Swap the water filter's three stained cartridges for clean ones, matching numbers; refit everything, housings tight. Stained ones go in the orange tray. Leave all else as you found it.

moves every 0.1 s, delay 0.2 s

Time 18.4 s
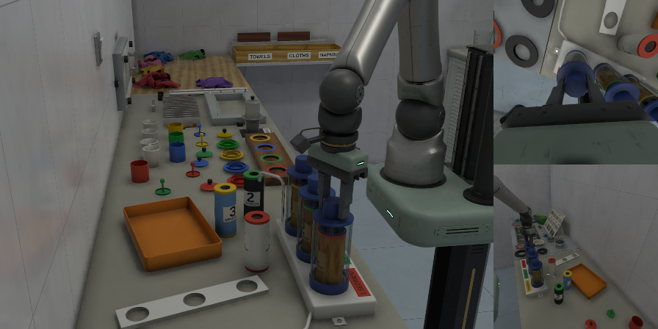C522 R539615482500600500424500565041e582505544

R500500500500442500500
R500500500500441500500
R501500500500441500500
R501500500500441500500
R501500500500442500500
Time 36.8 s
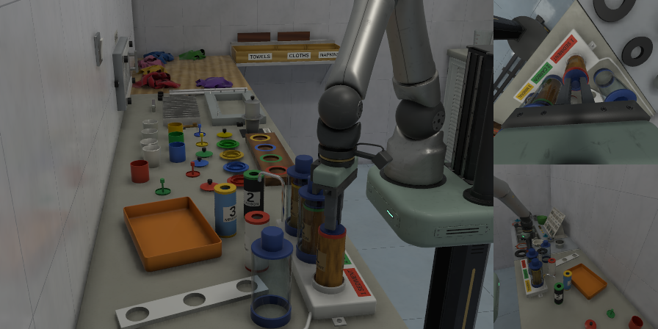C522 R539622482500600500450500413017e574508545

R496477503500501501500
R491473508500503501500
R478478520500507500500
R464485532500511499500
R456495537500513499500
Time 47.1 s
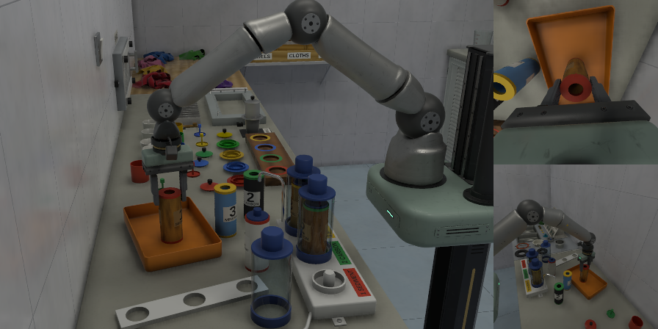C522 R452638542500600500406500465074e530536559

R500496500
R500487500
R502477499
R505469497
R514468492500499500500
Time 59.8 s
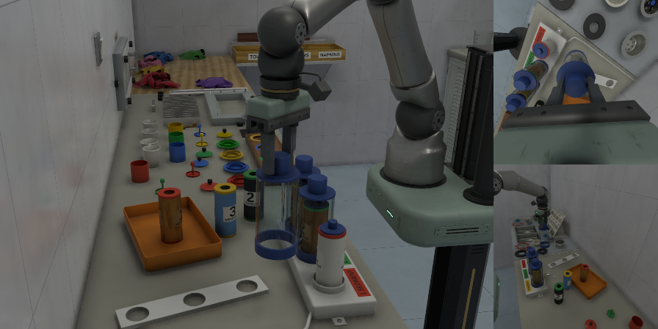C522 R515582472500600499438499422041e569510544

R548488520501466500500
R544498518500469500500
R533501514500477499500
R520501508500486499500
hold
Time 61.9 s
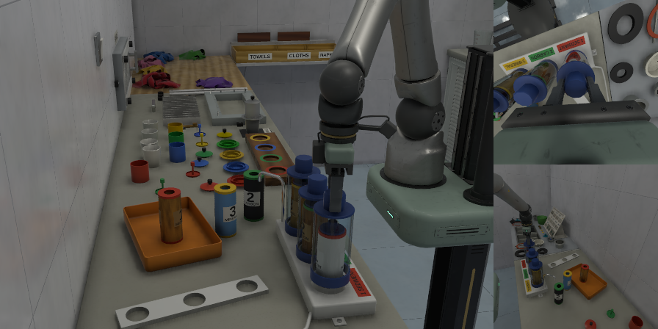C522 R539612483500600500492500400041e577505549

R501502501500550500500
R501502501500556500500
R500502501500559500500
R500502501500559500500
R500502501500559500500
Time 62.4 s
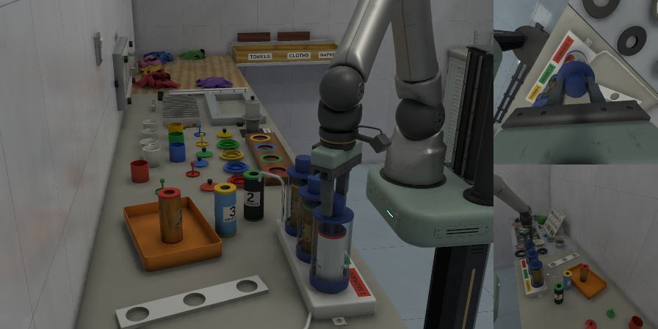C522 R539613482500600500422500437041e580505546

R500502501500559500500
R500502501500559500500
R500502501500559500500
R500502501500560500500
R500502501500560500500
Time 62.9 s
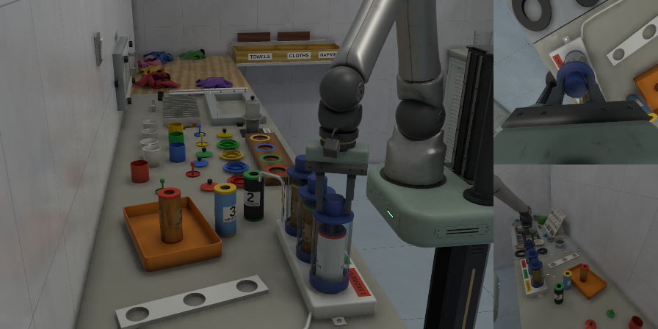C522 R539614482500600500409500542041e583505544

R500502501500559500500
R500502501500559500500
R500502501500559500500e508500493
R500502501500560500500
R500502501500560500500
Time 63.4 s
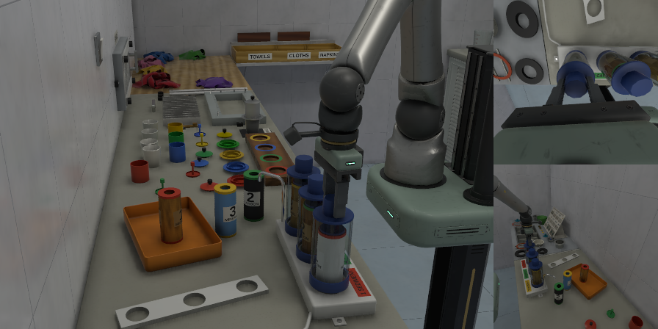C522 R539614482500600500497500600041e586505542

R500502501500558500500
R500501501500553500500
R500500502500545500500
R500500502500527500500
R500500502500510500500
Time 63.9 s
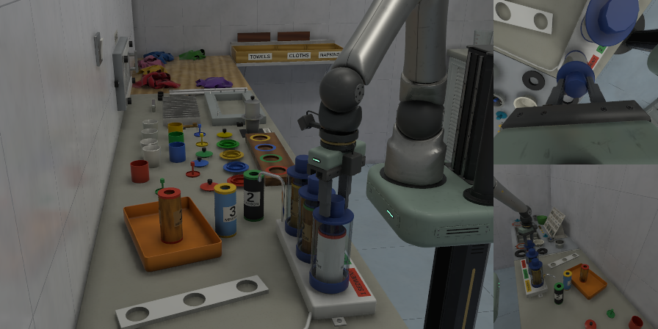C522 R539614482500600500581500559041e589505539

hold
hold
R500499500
hold
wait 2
R500500501500500500511
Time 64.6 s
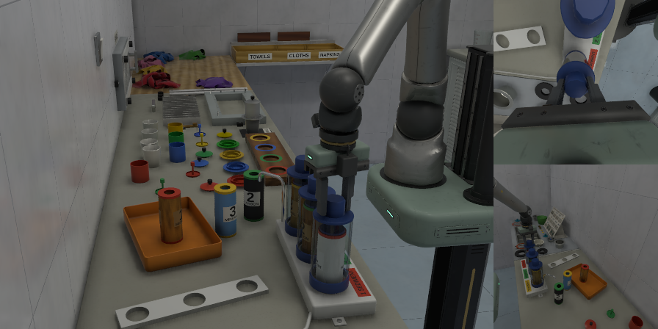C522 R539614482500600500593500537041e589506539

hold
hold
hold
R500500499500499500500
R500500500500484500500
R500500501500466500500
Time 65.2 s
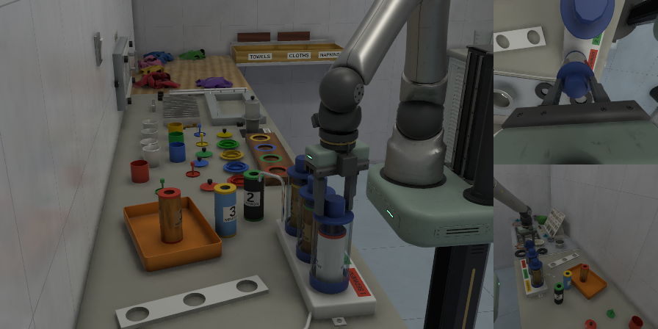C522 R539614482500600500593500538052e589506539

R500500501500453500500
R500500500500445500500
R500500500500442500500
R500500500500442500500
R500500500500442500500
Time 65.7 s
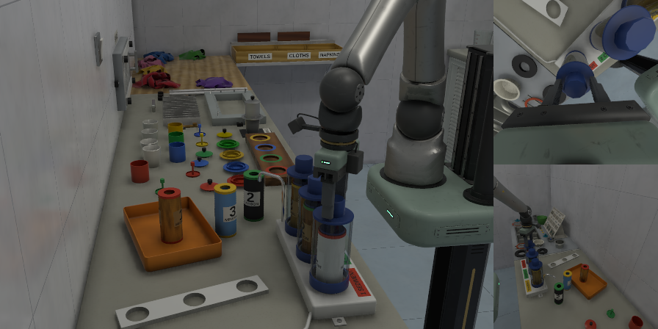C522 R539614483500600500529500596052e586505541

R500500500500441500500
R500500500500441500500
R500500500500441500500
R500500500500442500500
R500500500500442500500
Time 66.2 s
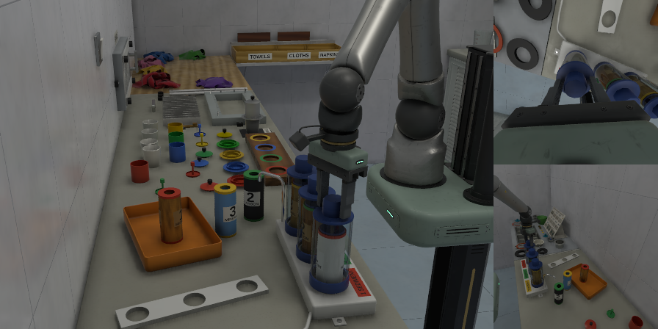C522 R539614482500600500427500568052e583505544

R500500500500441500500
R500500500500441500500
R500500500500441500500
R500500500500442500500e497500502
R500501500500442501500
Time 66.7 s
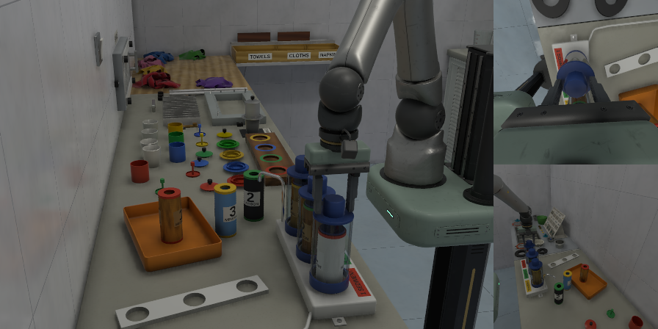C522 R539614482500600500407500464052e579505547

R501500499500441501500
R500500500500446500500
R500500500500453500500
R500500500500470500500
R500500500500488500500
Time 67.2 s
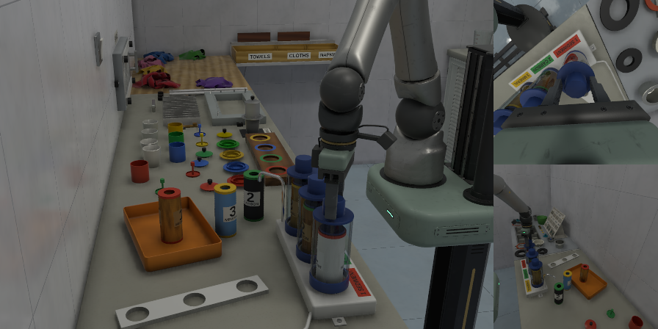C522 R539614482500600500483500402052e577506548

hold
hold
R500500500500501500479
hold
hold
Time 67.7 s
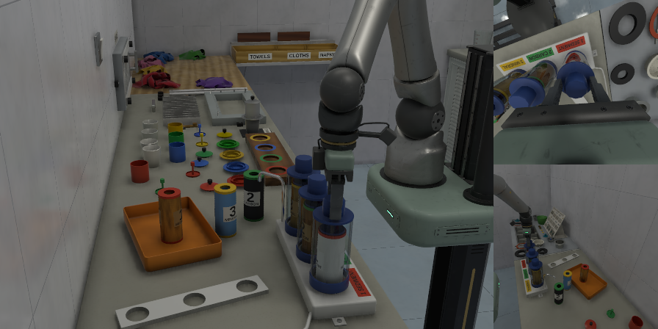C522 R539614482500600500493500400051e576506549

hold
R500500500500501500500
R500500500500515500500
R500500500500534500500
R500500501500548500500
R500500501500555500500
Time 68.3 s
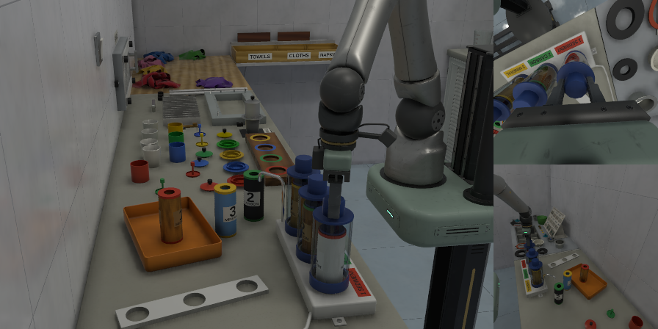C522 R539614482500600500468500405041e577506548

R500500501500557500500
R500500501500558500500
R500500501500559500500
R500500501500559500500
R501500501500559500500
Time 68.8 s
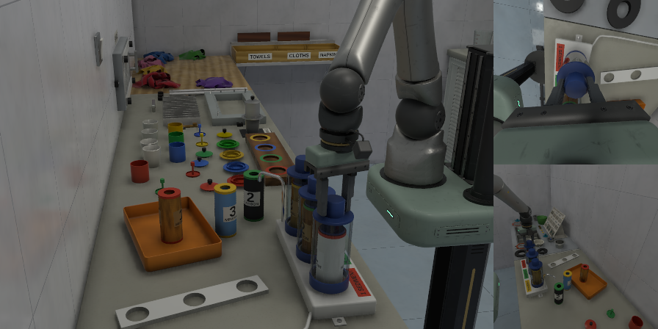C522 R539614482500600500404500472041e580505546

R501500501500559500500
R501500501500559500500
R501500501500559500500
R501500501500558500500
R501500501500558500500
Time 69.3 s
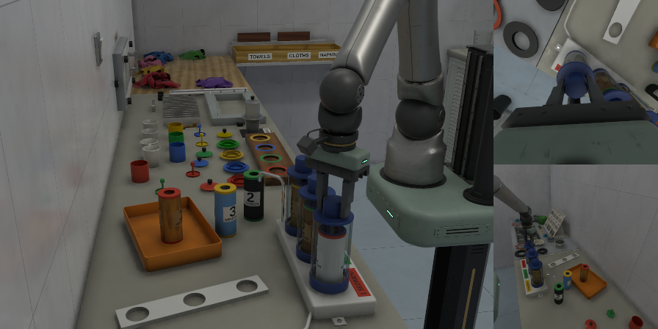C522 R539614482500600500442500582041e583505543

R501501501500559500500e509500494
R501501500500559500500
R501501500500558500500
R501501500500558500500
R501500500500554500500
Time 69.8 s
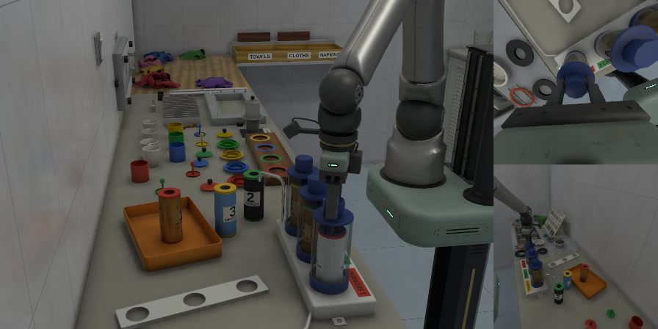C522 R539615482500600500547500588041e587506540

R501500500500548500500
R501500500500531500500
hold
R501500500500502500500
hold
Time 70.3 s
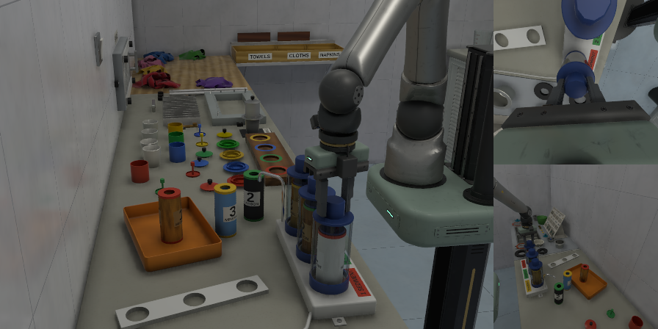C522 R539615482500600500593500537041e589506539

R501500500500499500511
hold
hold
hold
R499500500500499501500
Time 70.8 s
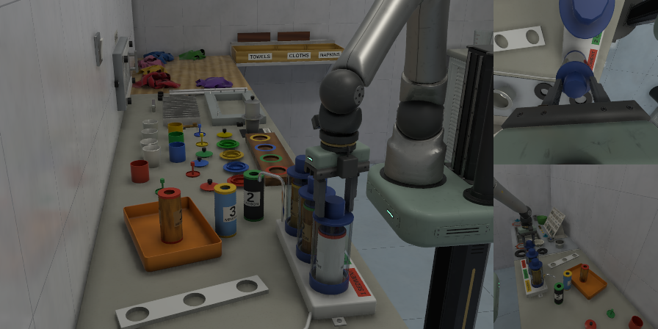C522 R539615482500600500593500538052e589506539

R500500500500485501500
R500500500500466500500
R499500500500452500500
R500500500500445500500
R501500500500442500500
R500500500501442500500
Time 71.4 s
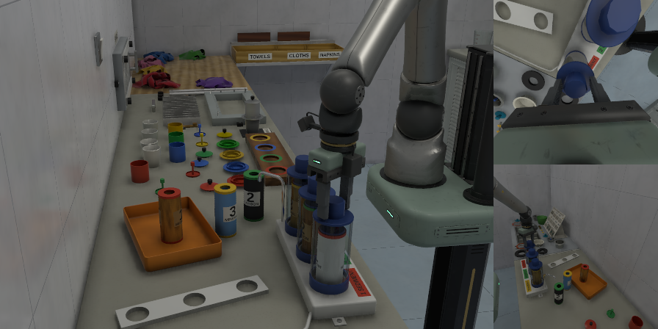C522 R539615482500600500567501574052e588505540

R500500500501442500500
R500500500500441500500
R500500501500441500500
R500500500500441500500
R500500500500441500500e496501502
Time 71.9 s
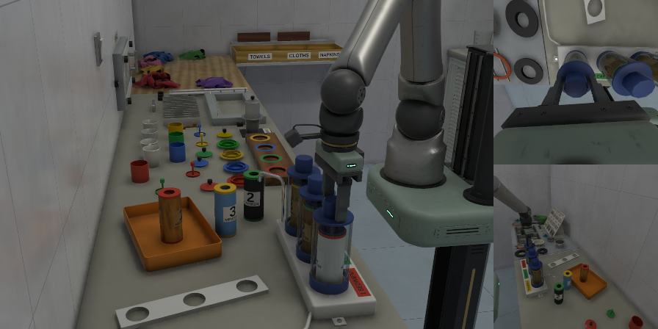C522 R539615482499600500453500589052e583505543

R499500500500442500500
R500500500501442500500
R500500500501442500500
R500500500500441500500
R500500500500441500500
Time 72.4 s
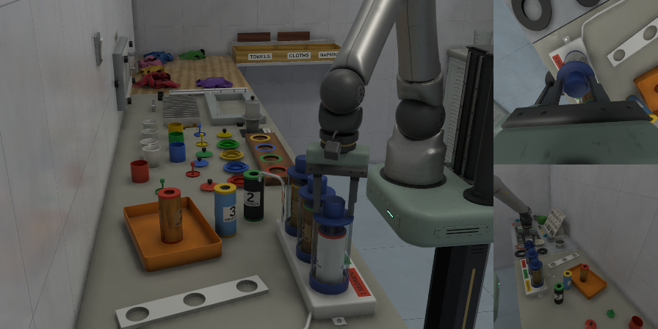C522 R539615482500600500400500508052e581505545

R500500500500441500500
R500500500500442500500
R500500500500446500500
R500500500500453500500
R500500500500470500500
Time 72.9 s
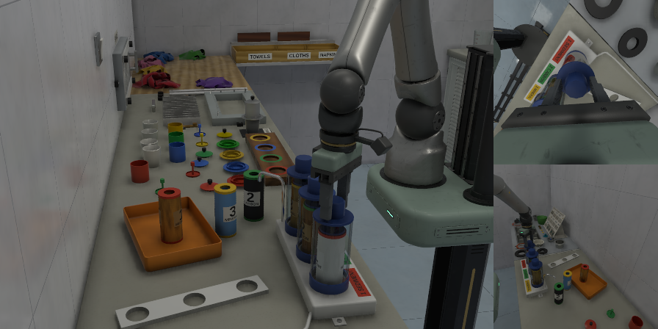C522 R539615482500600500458500409052e576506548

R500500500500489500500
R500500500500498500500
R500500500
R500500500500500500479
hold
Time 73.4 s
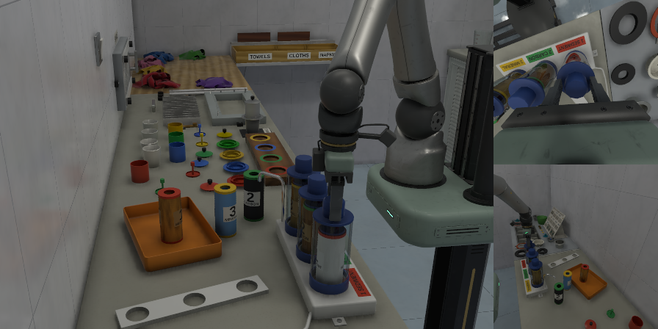C522 R539615482500600500493500400052e575506549

hold
hold
R500500500500502500500
R500500500500514500500
R500500500500530500500
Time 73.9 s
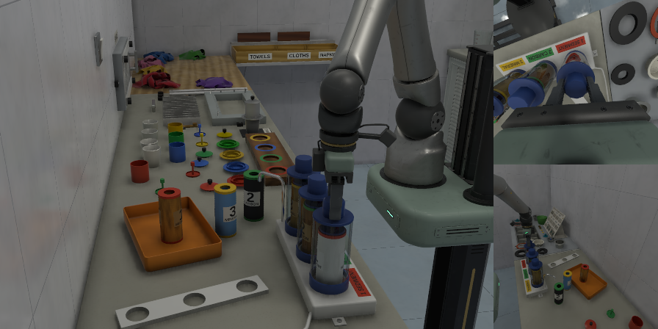C522 R539615482500600500493500400042e575506549

R500500500500543500500
R500500501500551500500
R500500501500554500500
R500501501500554500500
R500501501500554500500
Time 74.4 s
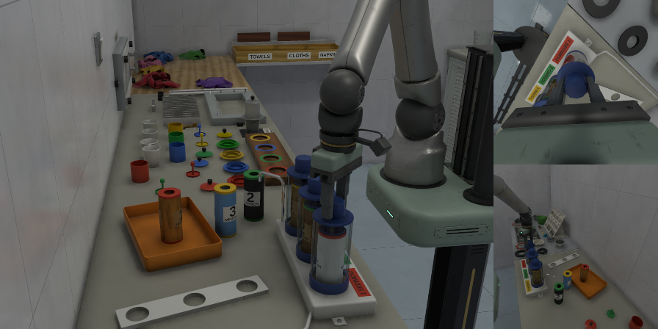C522 R539615482500600500423500437042e578506547

R500501501500554500500e509499494
R501501501500554500500
R501501501500554500500
R501501501500554500500
R501501501500554500500
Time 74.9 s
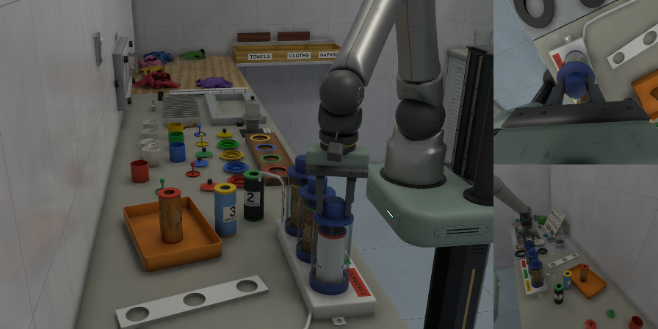C522 R539615482500600500406500533042e582505544

R501501501500554500500
R501501501500555500500
R501501501500554500500
R501501501500554500500
R501501500500554500500
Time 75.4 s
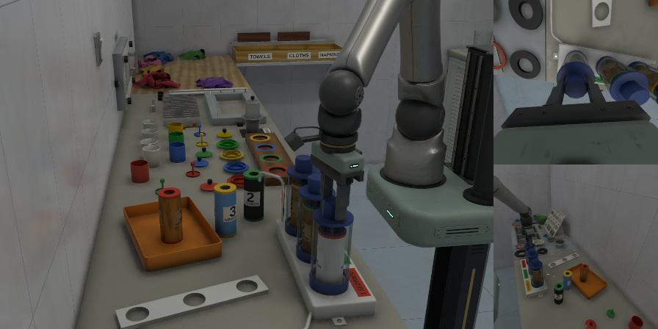C522 R539615482500600500480500598042e585506542

R501501500500554500500
R501501500500554500500
R501501500500554500500
R501501500500550500500
R501501500500544500500
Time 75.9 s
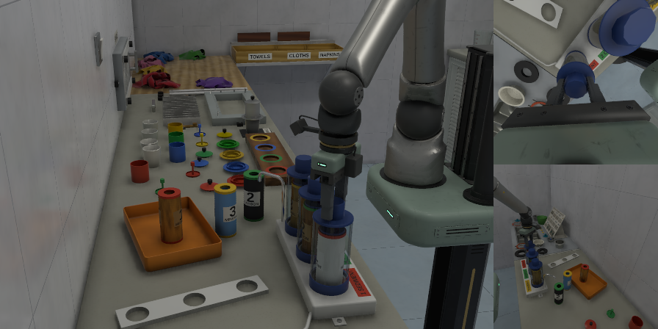C522 R539615482500600500573500568042e587506539

R501501500500531500500
R500501501500519500500
R500500501500510500500
hold
hold
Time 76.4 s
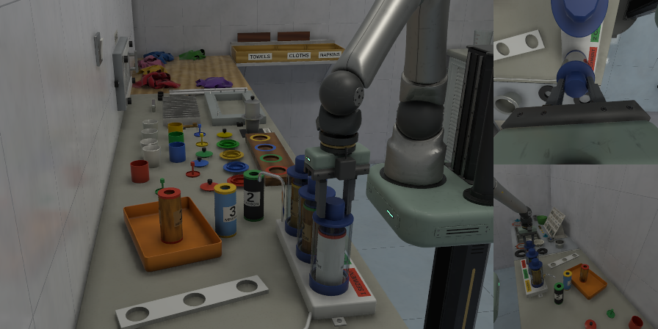C522 R539615482500600500596500526042e589506538

R500500501500501500518
hold
R500500500
hold
R500496500
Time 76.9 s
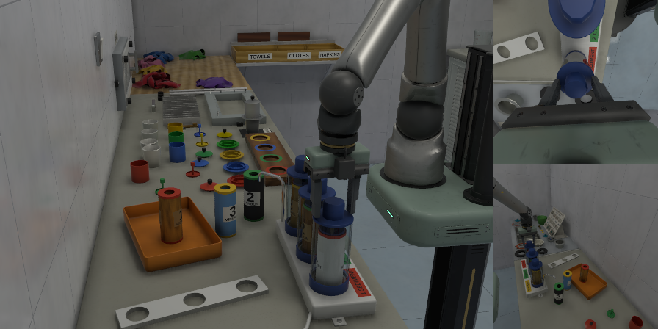C522 R539615482500600500597500525060e589506538

R500486500
R500475502
R499467506500501500500
R498466518500502500500
R495476538501503500500
R493490552501504500500
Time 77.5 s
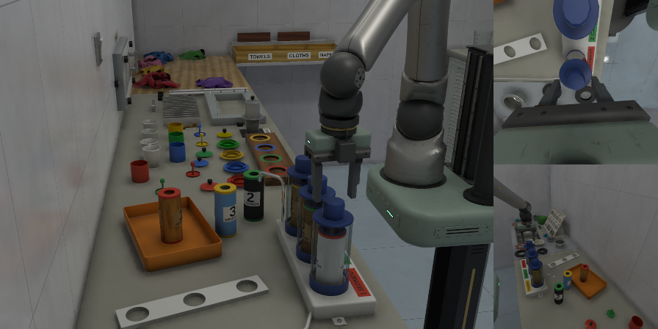C522 R539606484500600500597500524060e591504544

R492504555500504500500
R494516546500504500500
R496528527
R498534510
R499530503
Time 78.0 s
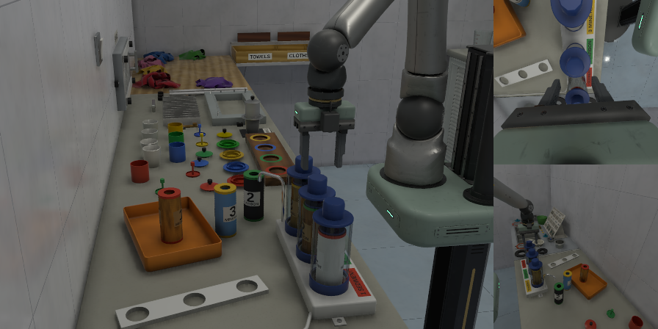C522 R535604510500600500599500517060e594500560

R500520501
R500509500
hold
hold
R500500500500500500472
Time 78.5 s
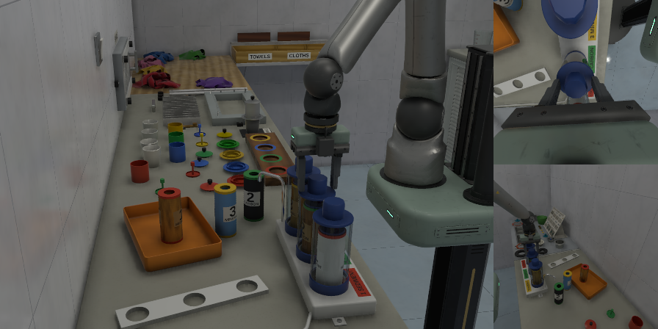C522 R535615511500600500599500517060e591501554

hold
hold
hold
R501500500500499500500
R501500500500485500500
R501500500500466500500
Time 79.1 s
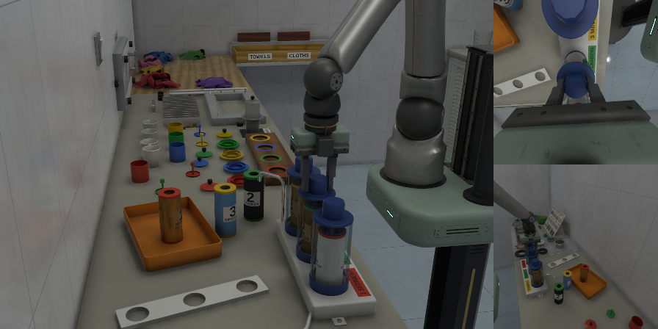C522 R535615511500600500599500517042e591501554

R501499500500451500500
R501499500500443500500
R501499500500441500500e501500499
R501499500500441500500
R501499500500440500500
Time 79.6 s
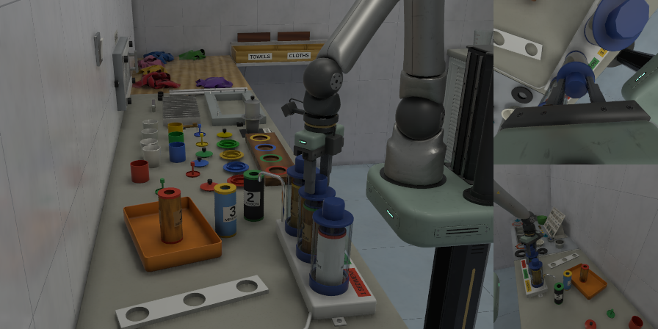C522 R535615511500600500550500587042e591501555

R501499500500440500500
R501499500500441500500
R501499500500441500500
R501499501500441500500
R501499501500441500500
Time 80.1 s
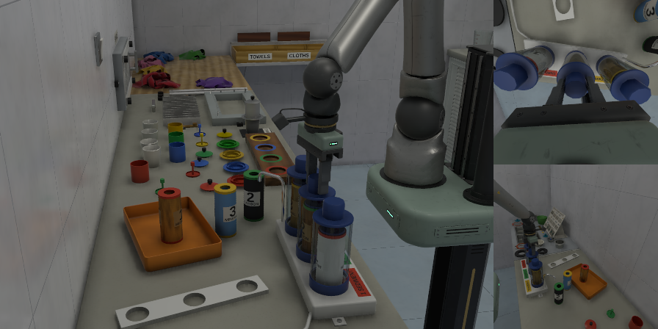C522 R535615511500600500444500583042e590501556

R501499501500441500500
R501499501500440500500
R501499501500440500500
R501499501500441500500
R500499501500441500500
